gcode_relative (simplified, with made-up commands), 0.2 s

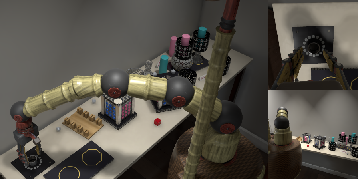R 483 663 822, 0 0 -100, 31 -95 0, 62. Base. Camera -546 820 2056, 63 -42 -65, -52 -85 5

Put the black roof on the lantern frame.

G91 G1 X8.6 Y0.5 Z-16.5 A-0.2 B-0.4 C-0.5 S33.2
